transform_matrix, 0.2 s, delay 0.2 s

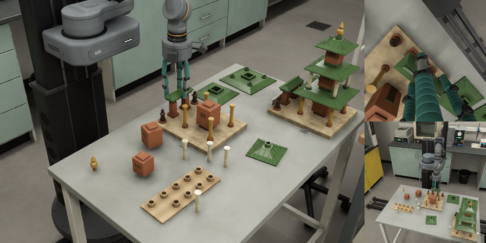R 333 168 102, 0 -1 -100, -100 -1 0, 60. Camera 1225 -765 856, -56 60 -57, 73 68 0
matrix: 0.009 -1.000 -0.003 0.333 -1.000 -0.009 -0.006 0.168 0.005 0.004 -1.000 0.102; gripper: 0.060

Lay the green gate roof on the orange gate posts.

matrix: 0.010 -1.000 -0.002 0.333 -1.000 -0.010 -0.007 0.167 0.007 0.002 -1.000 0.093; gripper: 0.053
